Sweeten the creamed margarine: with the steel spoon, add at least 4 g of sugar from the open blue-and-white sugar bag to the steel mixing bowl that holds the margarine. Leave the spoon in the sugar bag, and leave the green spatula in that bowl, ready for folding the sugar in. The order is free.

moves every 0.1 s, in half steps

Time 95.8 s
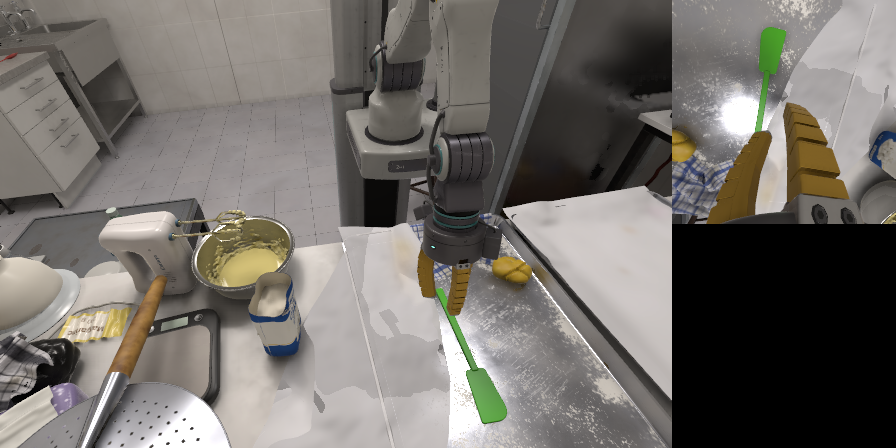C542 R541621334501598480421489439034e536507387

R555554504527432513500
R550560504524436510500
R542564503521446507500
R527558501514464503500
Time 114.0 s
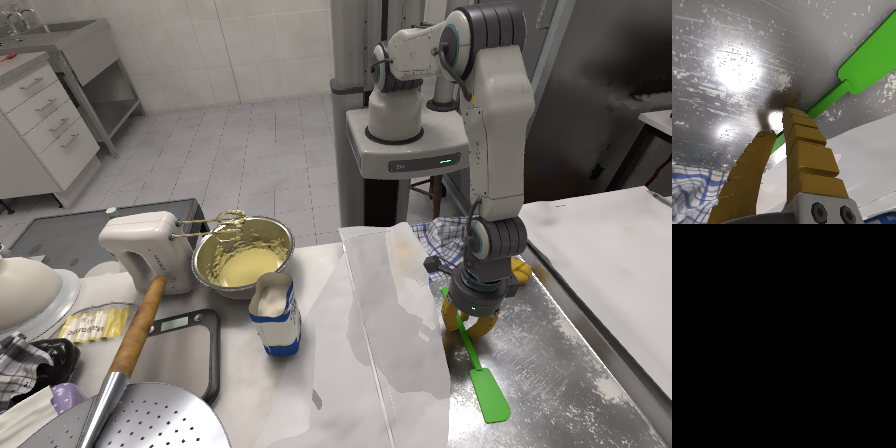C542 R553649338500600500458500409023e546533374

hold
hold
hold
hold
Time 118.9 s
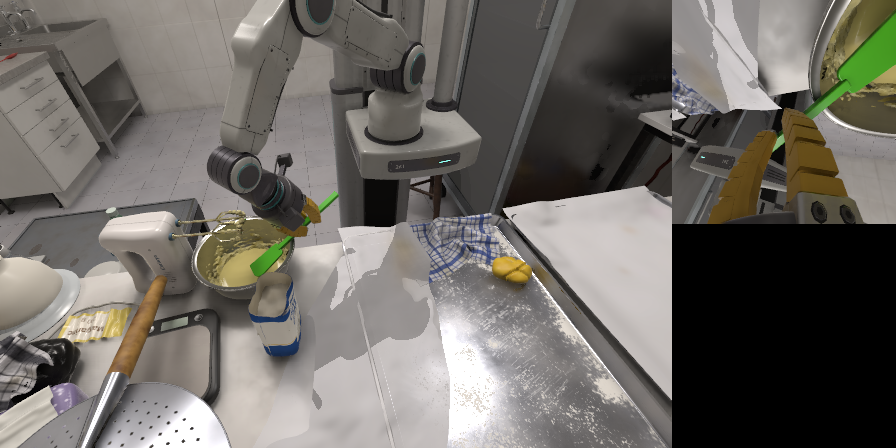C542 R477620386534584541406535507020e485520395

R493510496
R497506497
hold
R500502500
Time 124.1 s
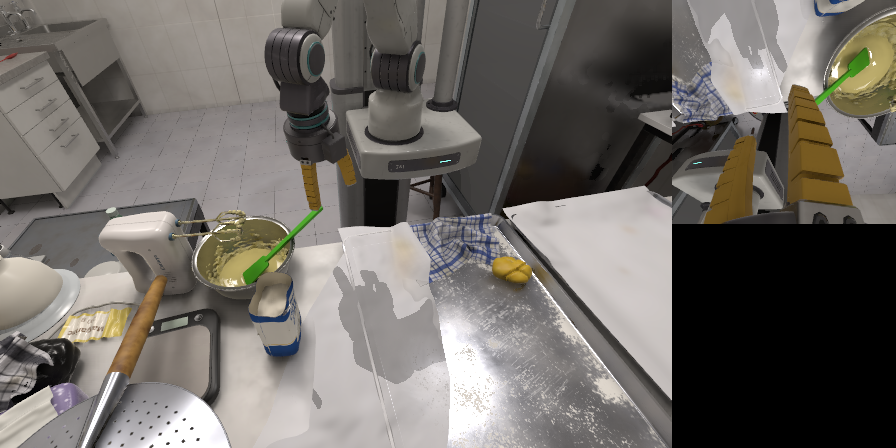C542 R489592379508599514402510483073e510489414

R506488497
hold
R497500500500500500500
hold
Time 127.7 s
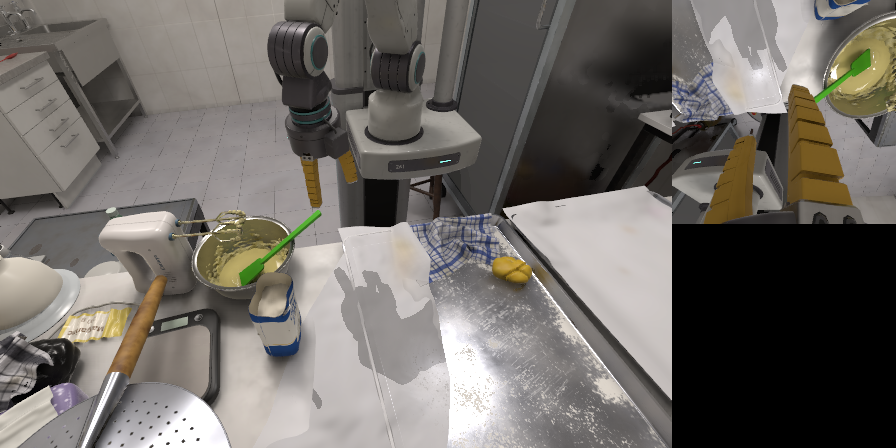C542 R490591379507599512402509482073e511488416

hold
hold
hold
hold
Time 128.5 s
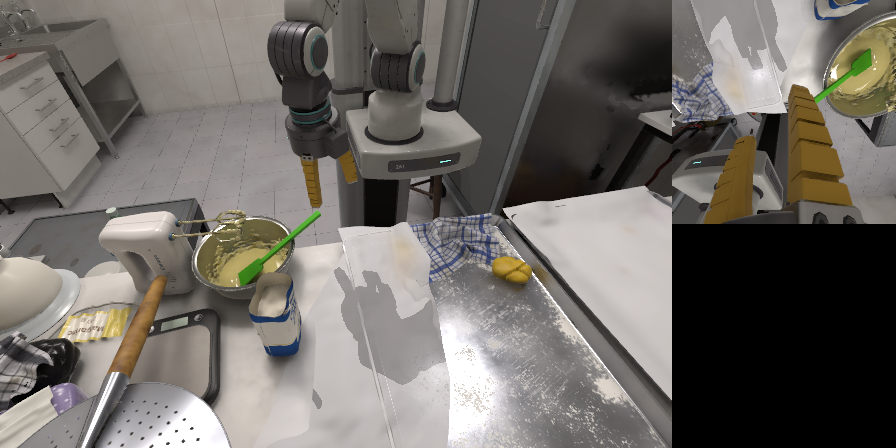C542 R490591379507599512402509482073e511488416

hold
hold
hold
hold
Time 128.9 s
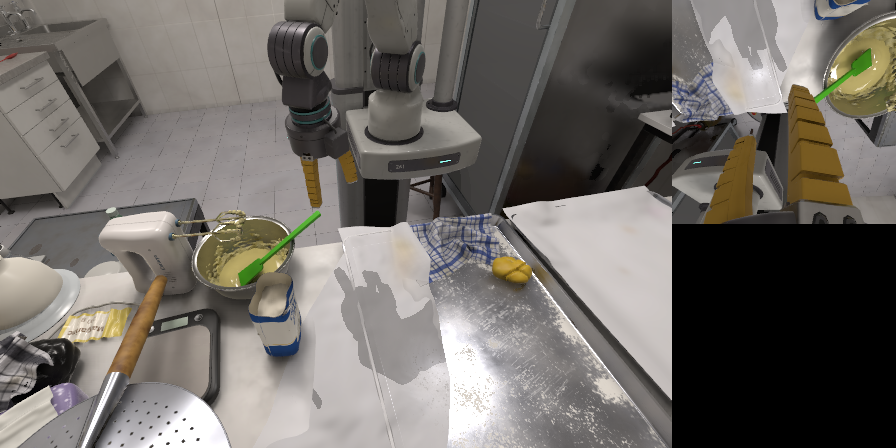C542 R490591379507599512402509482073e511488416

hold
hold
hold
hold
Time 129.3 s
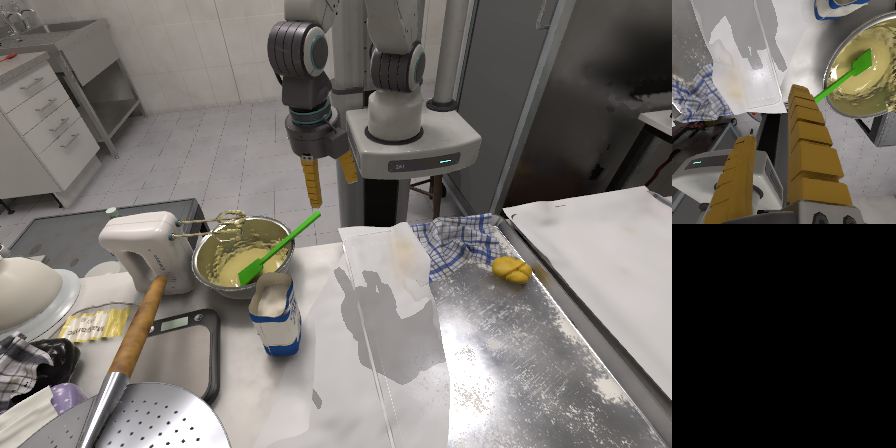C542 R490591379507599512402509482073e511488416

hold
hold
hold
hold
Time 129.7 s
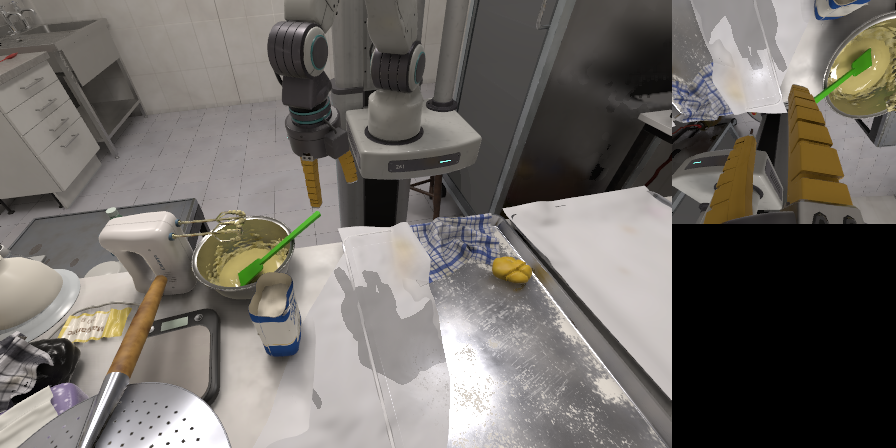C542 R490591379507599512402509482073e511488416

hold
hold
hold
hold
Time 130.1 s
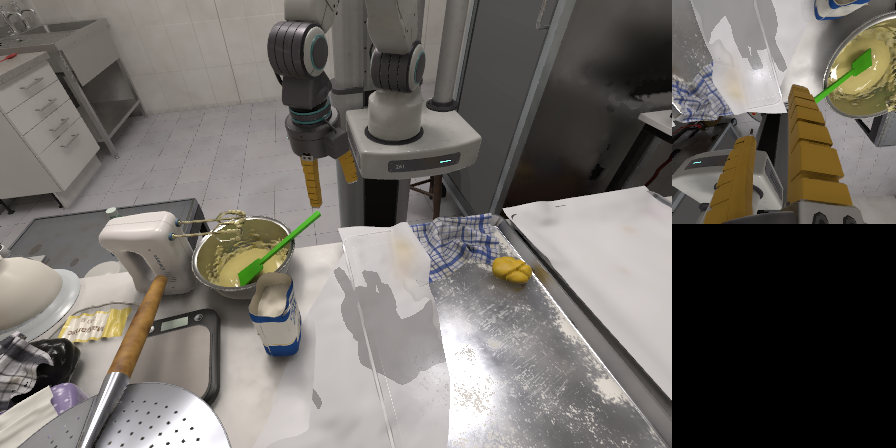C542 R490591379507599512402509482073e511488416

hold
hold
hold
hold
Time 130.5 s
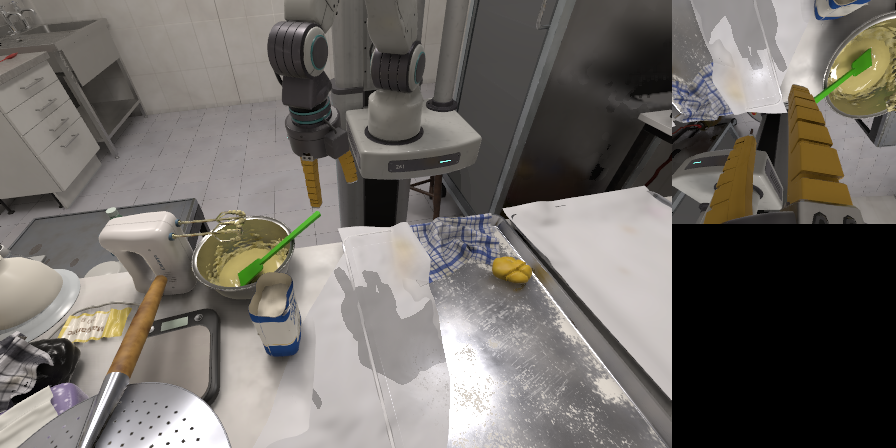C542 R490591379507599512402509482073e511488416

hold
hold
hold
hold
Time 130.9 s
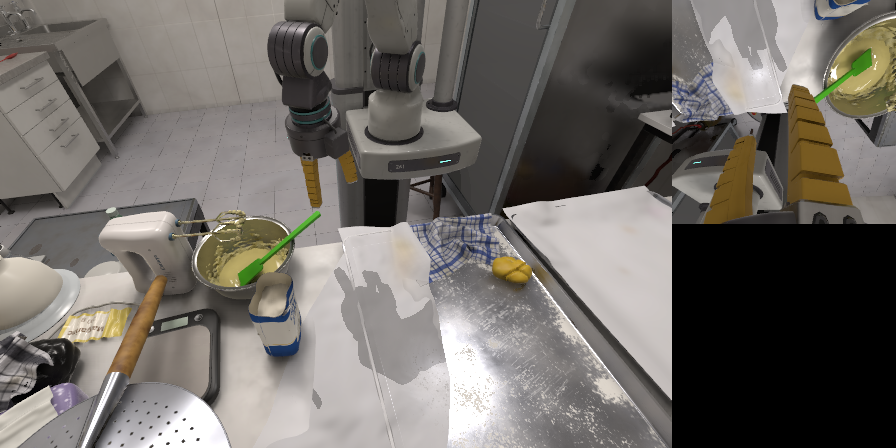C542 R490591379507599512402509482073e511488416

hold
hold
hold
hold
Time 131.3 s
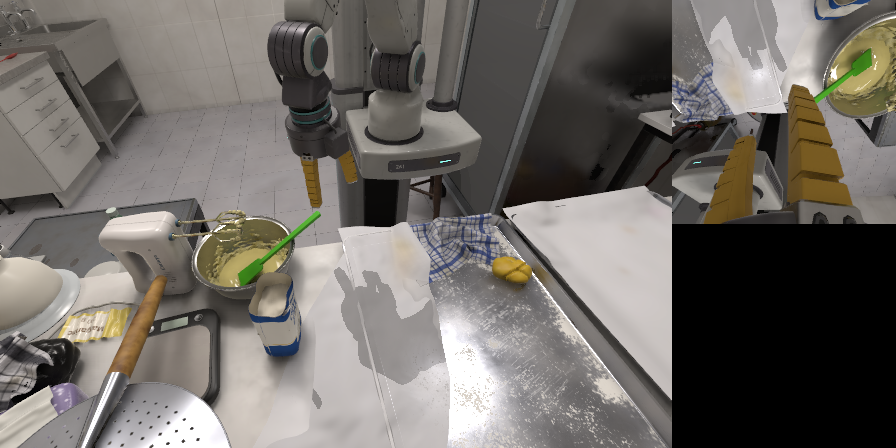C542 R490591379507599512402509482073e511488416

hold
hold
hold
hold
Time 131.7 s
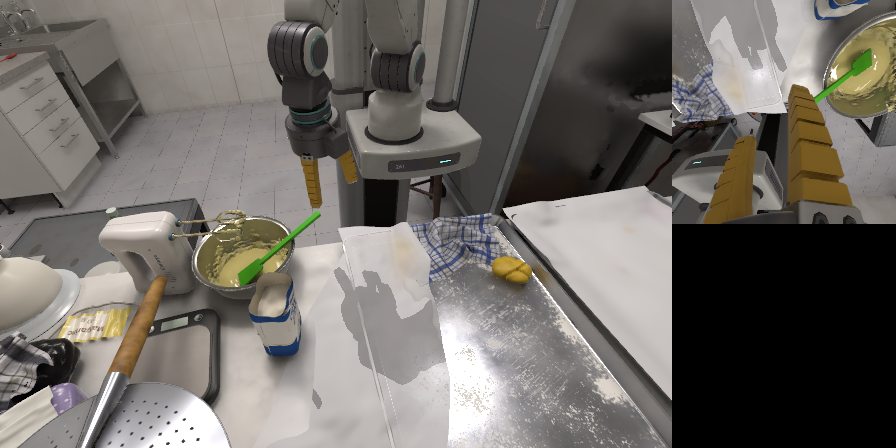C542 R490591379507599512402509482073e511488416

hold
hold
hold
hold
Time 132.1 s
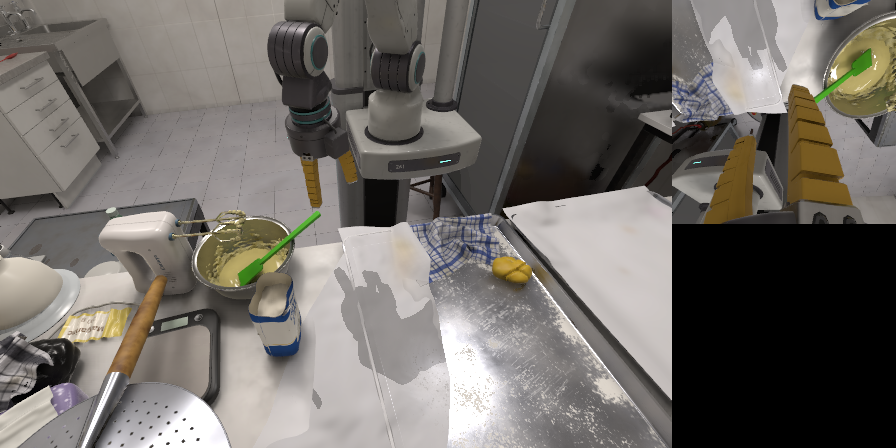C542 R490591379507599512402509482073e511488416

hold
hold
hold
hold
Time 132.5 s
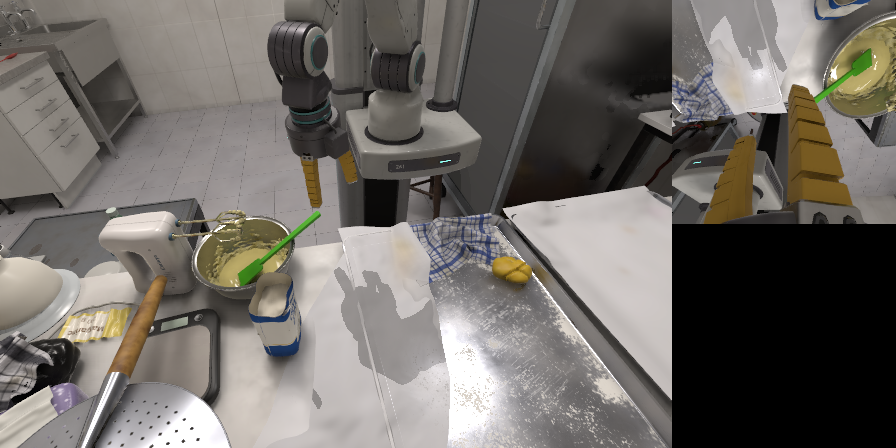C542 R490591379507599512402509482073e511488416

hold
hold
hold
hold
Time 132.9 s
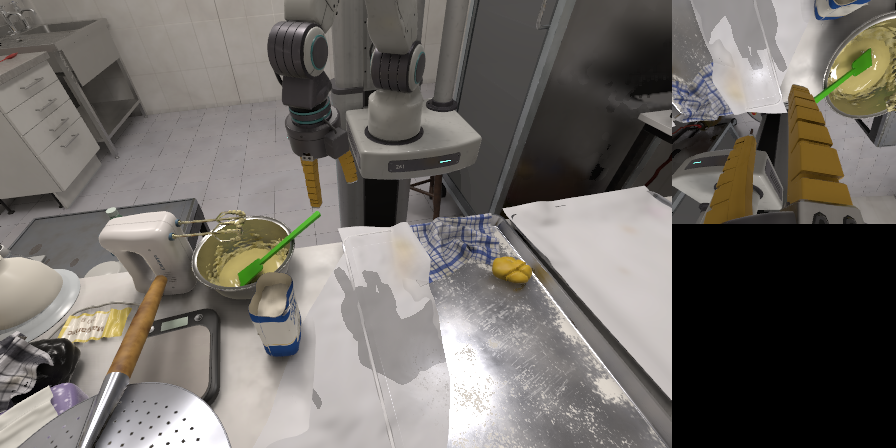C542 R490591379507599512402509482073e511488416

hold
hold
hold
hold
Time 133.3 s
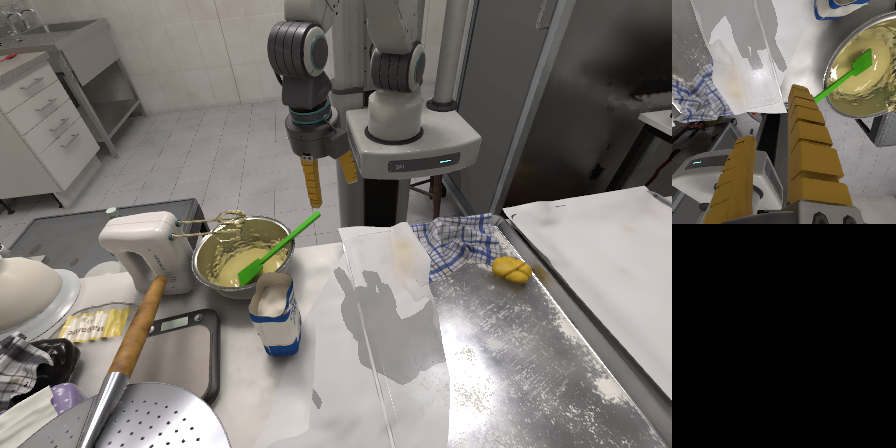C542 R490591379507599512402509482073e511488416

hold
hold
hold
hold
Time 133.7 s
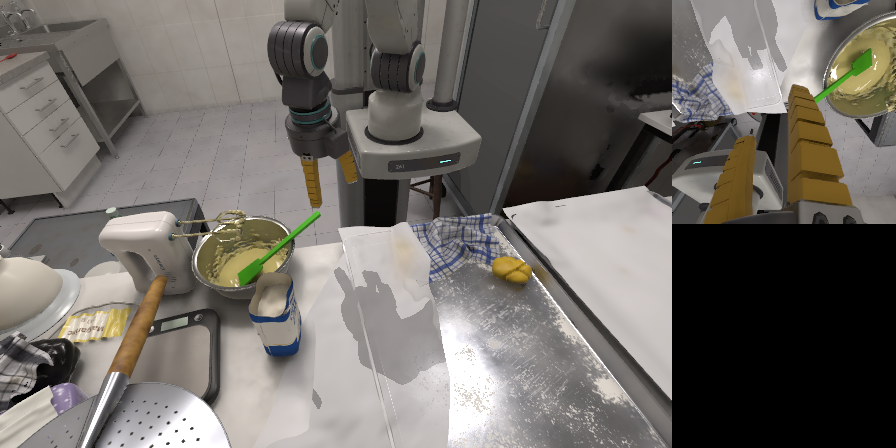C542 R490591379507599512402509482073e511488416

hold
hold
hold
hold
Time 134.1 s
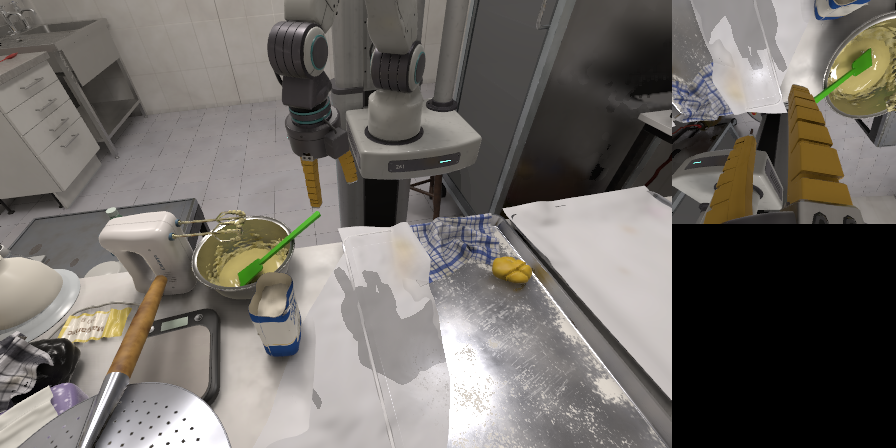C542 R490591379507599512402509482073e511488416

hold
hold
hold
hold
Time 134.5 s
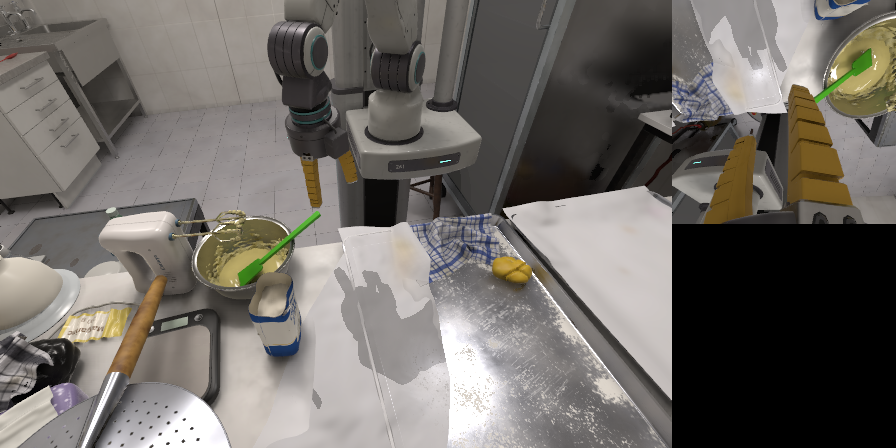C542 R490591379507599512402509482073e511488416

hold
hold
hold
hold
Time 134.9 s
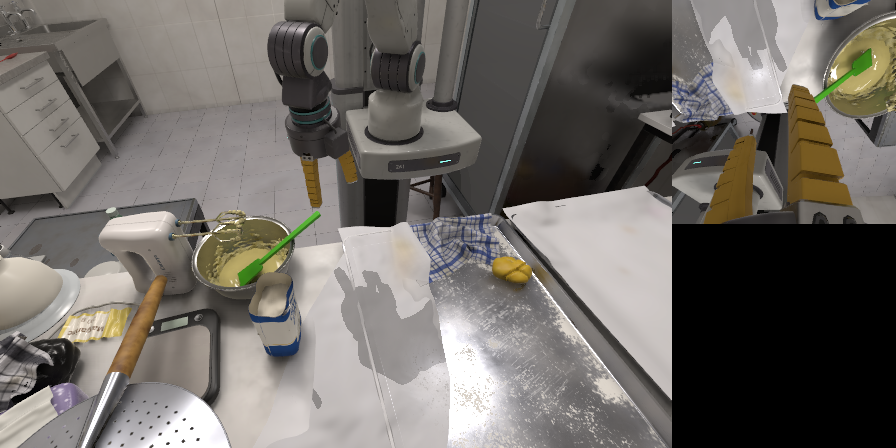C542 R490591379507599512402509482073e511488416

hold
hold
hold
hold
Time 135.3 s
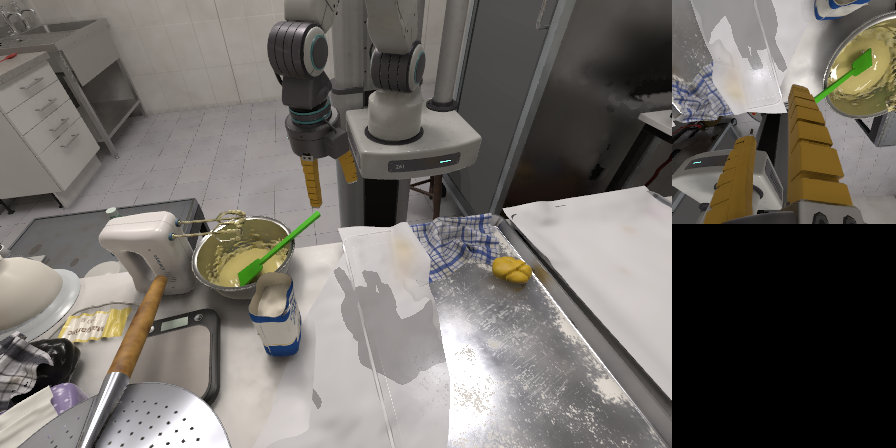C542 R490591379507599512402509482073e511488416

hold
hold
hold
hold
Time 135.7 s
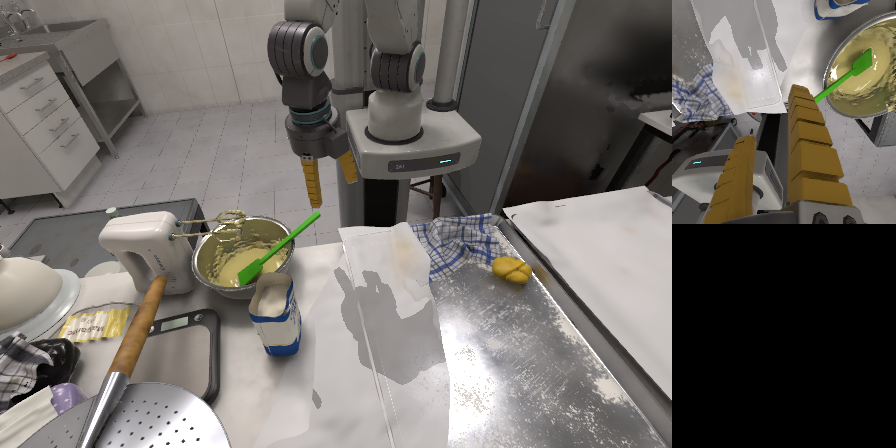C542 R490591379507599512402509482073e511488416

hold
hold
hold
hold
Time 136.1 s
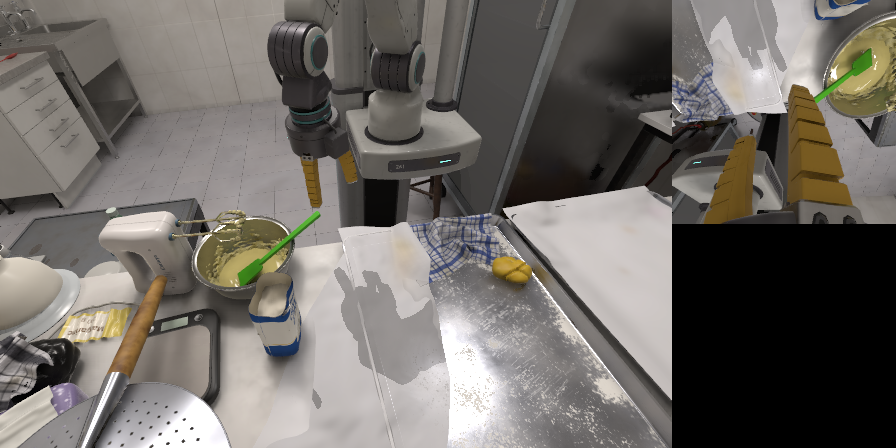C542 R490591379507599512402509482073e511488416

hold
hold
hold
hold
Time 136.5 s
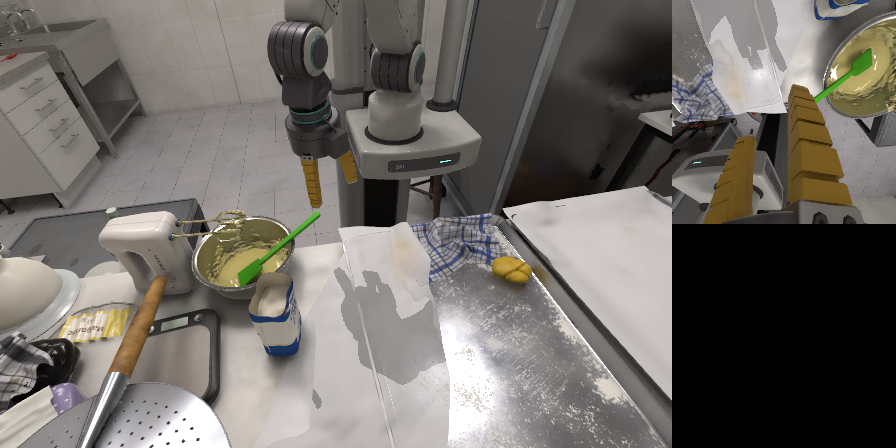C542 R490591379507599512402509482073e511488416

hold
hold
hold
hold
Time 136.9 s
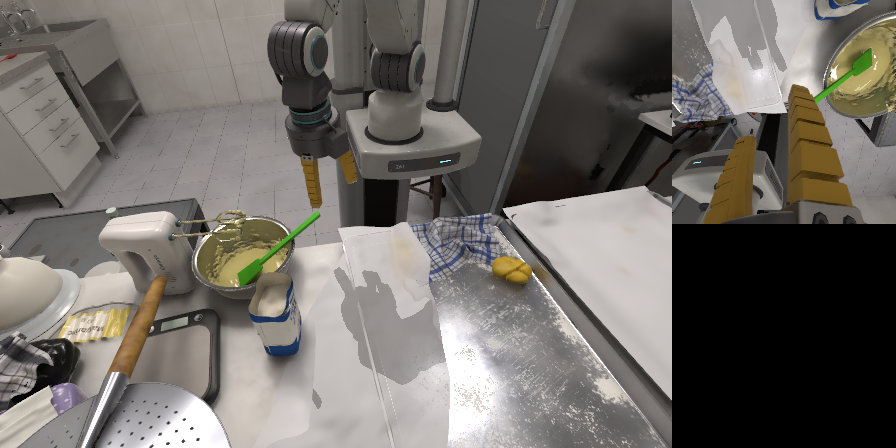C542 R490591379507599512402509482073e511488416

hold
hold
hold
hold
